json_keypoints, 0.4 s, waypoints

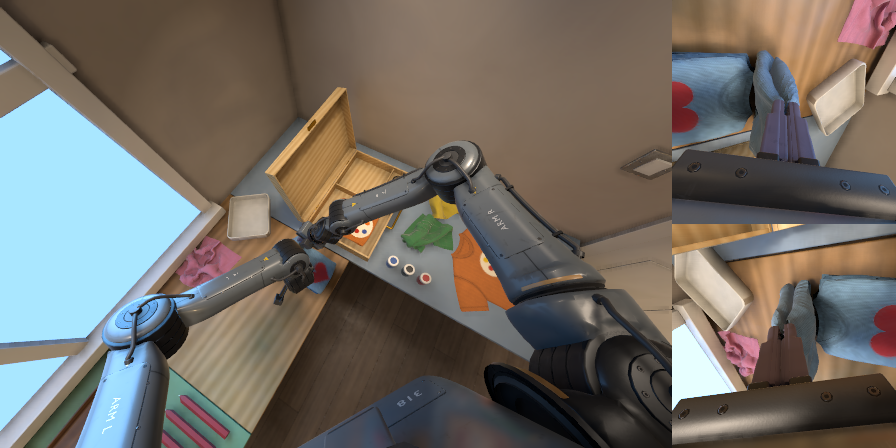R 521 -27 165, 37 37 -85, -70 -49 -52, 4. L 453 70 165, 47 23 -85, 70 48 52, 3. Base. Head -25 67. Camera 213 -25 951, 36 -17 -92, -42 -91 0
{"right": {"points": [476.4, -71.9, 266.6, 529.3, -21.2, 170.8, 512.4, -32.8, 158.3]}, "left": {"points": [396.2, 42.2, 267.4, 461.3, 75.3, 171.5, 444.9, 64.1, 159.3]}, "base": [0.0, 0.0, 0.000], "head": [-0.429, 1.162]}

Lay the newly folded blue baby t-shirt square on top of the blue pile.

{"right": {"points": [382.4, -137.5, 182.7, 441.6, -82.6, 93.3, 427.8, -92.2, 80.7]}, "left": {"points": [303.7, -23.2, 183.2, 374.6, 14.5, 93.5, 361.3, 5.4, 81.4]}, "base": [0.0, 0.3, 0.000]}
